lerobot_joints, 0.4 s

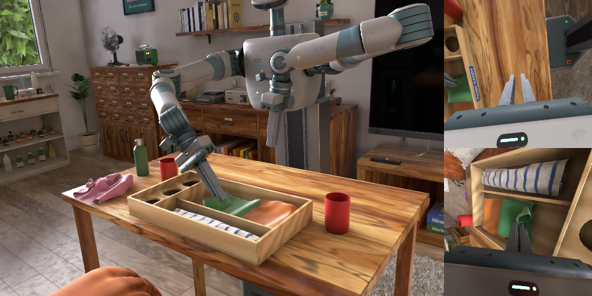R joints 86 0 -104 56 -60 48 43, 712 169 39, 0 62 -79, 0 -79 -62, 2. L joints 109 54 -111 135 96 -67 -12, 439 170 131, 1 -17 -98, -100 0 -1, 16. Torso joints 604. Base. Camera 1425 802 460, -73 -63 -28, -64 77 -6
{"right_j1.pos": 85.6, "right_j2.pos": 0.5, "right_j3.pos": -103.6, "right_j4.pos": 56.2, "right_j5.pos": -59.8, "right_j6.pos": 48.1, "right_j7.pos": 42.7, "right_grip.pos": 2, "left_j1.pos": 109.4, "left_j2.pos": 53.8, "left_j3.pos": -111.0, "left_j4.pos": 135.1, "left_j5.pos": 96.1, "left_j6.pos": -66.8, "left_j7.pos": -11.8, "left_grip.pos": 12, "t1.pos": 604.0, "forward.pos": 0.0, "left.pos": 0.0, "turn_left.pos": 0.0}

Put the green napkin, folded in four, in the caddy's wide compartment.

{"right_j1.pos": 85.3, "right_j2.pos": 0.3, "right_j3.pos": -103.5, "right_j4.pos": 55.7, "right_j5.pos": -59.7, "right_j6.pos": 48.2, "right_j7.pos": 42.3, "right_grip.pos": 0, "left_j1.pos": 109.4, "left_j2.pos": 53.9, "left_j3.pos": -111.0, "left_j4.pos": 135.1, "left_j5.pos": 96.1, "left_j6.pos": -66.8, "left_j7.pos": -11.8, "left_grip.pos": 12, "t1.pos": 603.9, "forward.pos": 0.0, "left.pos": -0.1, "turn_left.pos": 0.0}
